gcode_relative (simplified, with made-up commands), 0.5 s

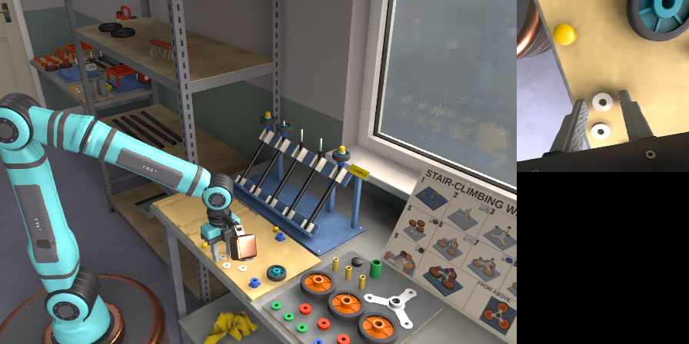R 406 332 23, 0 0 -100, 17 98 0, 38. Base. Camera 1237 -387 924, -60 63 -49, 74 68 -2

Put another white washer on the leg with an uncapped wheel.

G91 G1 X-0.1 Y-0.3 Z-0.1 A0.0 B0.0 C0.0 S15.8
